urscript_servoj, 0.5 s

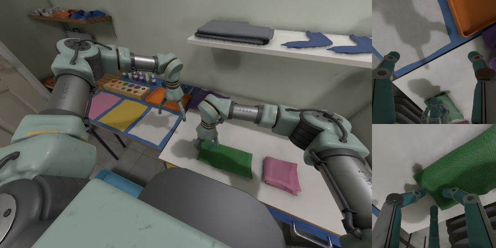R joints 84 3 -97 92 -127 100 30, 439 72 800, 0 0 -100, -87 -49 0, 40, tips 0 -28 147, 24 14 147, -24 14 146. L joints 106 41 -118 90 -103 87 18, 543 273 869, 0 0 -100, 100 -1 0, 142, tips 0 82 147, 71 -41 146, -71 -41 147. Torso joints 289. Base. Head 22 48. Camera 100 32 1322, 62 25 -75, 37 -93 0
servoj([1.4719, 0.0491, -1.6863, 1.6064, -2.2189, 1.7511, 0.5149]) # right
rq_move(184) # right
set_thumb([0.000, -0.028, 0.147]) # right
set_index([0.024, 0.014, 0.147]) # right
set_middle([-0.024, 0.014, 0.146]) # right
servoj([1.8503, 0.7199, -2.0522, 1.5704, -1.7980, 1.5235, 0.3097]) # left
rq_move(0) # left
set_thumb([0.000, 0.082, 0.147]) # left
set_index([0.071, -0.041, 0.146]) # left
set_middle([-0.071, -0.041, 0.147]) # left
set_torso([0.289])
set_base([0.000, 0.000, 0.0000])
set_head([0.3829, 0.8375])

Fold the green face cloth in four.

servoj([1.4293, 0.0494, -1.7103, 1.5927, -2.2460, 1.7166, 0.5250]) # right
rq_move(183) # right
set_thumb([0.000, -0.028, 0.146]) # right
set_thumb([0.000, 0.082, 0.146]) # left
set_middle([-0.071, -0.041, 0.146]) # left
set_base([0.000, 0.000, 0.0004])
set_head([0.3807, 0.8378])
